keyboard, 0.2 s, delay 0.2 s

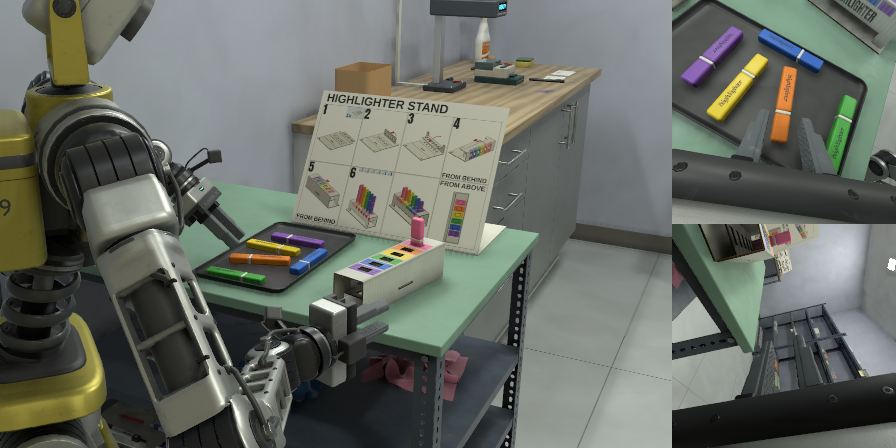R 64 517 1081, 68 0 73, 0 -100 -1, 22. L -187 531 1454, 71 70 -10, -14 0 -99, 34. Base. Camera 1434, 0 33 94, 100 -1 0

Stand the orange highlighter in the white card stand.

L> d3 f10 s1
